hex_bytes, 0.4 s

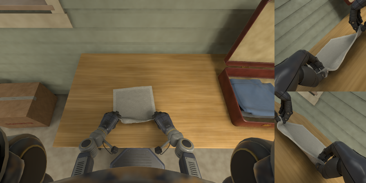R 106 733 232, -19 89 42, -37 -46 80, 0, tips 17 44 122, 20 59 126, 4 58 126, -12 52 122, -28 54 109. L -113 730 233, 19 89 42, -37 46 -81, 0, tips 17 -43 123, 21 -60 126, 4 -58 126, -13 -52 122, -27 -53 109. Base. Head 1 60. Camera 1561, 0 87 50, 100 0 0

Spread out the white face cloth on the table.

7FC7E27E08487ED7F9CE67DB6748798088D88347FD89181F80086A7FF80D86B8007FD82B7DD7A980C7FFD577DF9718768107248317FD78981A80C79380080C79C800800800800800800
